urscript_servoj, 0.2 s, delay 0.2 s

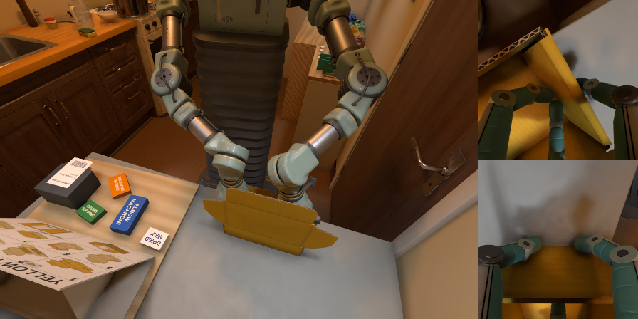R joints 56 -4 -79 48 83 -89 -63, 527 49 16, 1 5 -100, -78 63 2, 46, tips 0 -32 147, 27 16 146, -26 15 146. L joints 64 24 -95 66 -148 93 104, 560 244 35, 5 29 -96, 15 95 29, 21, tips 0 29 146, 10 -9 139, -10 -9 140. Torso joints 484. Base. Camera 907 101 649, -69 -8 -72, -14 99 3
servoj([0.9755, -0.0753, -1.3741, 0.8362, 1.4487, -1.5514, -1.0934]) # right
rq_move(172) # right
set_thumb([0.000, -0.032, 0.147]) # right
set_index([0.027, 0.016, 0.146]) # right
set_middle([-0.026, 0.015, 0.146]) # right
servoj([1.1245, 0.4203, -1.6542, 1.1487, -2.5782, 1.6153, 1.8109]) # left
rq_move(217) # left
set_thumb([0.000, 0.029, 0.146]) # left
set_index([0.010, -0.009, 0.139]) # left
set_middle([-0.010, -0.009, 0.140]) # left
set_torso([0.484])
set_base([0.000, 0.000, 0.0000])

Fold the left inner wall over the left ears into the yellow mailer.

servoj([0.9686, -0.0989, -1.3791, 0.7816, 1.4390, -1.5360, -1.1179]) # right
rq_move(154) # right
set_index([0.025, 0.017, 0.146]) # right
set_middle([-0.040, 0.021, 0.150]) # right
servoj([1.1263, 0.4101, -1.6839, 1.1117, -2.5556, 1.5876, 1.8112]) # left
rq_move(245) # left
set_thumb([0.000, 0.009, 0.137]) # left
set_index([0.003, -0.001, 0.135]) # left
set_middle([-0.003, -0.001, 0.135]) # left
set_base([0.000, 0.000, 0.0002])
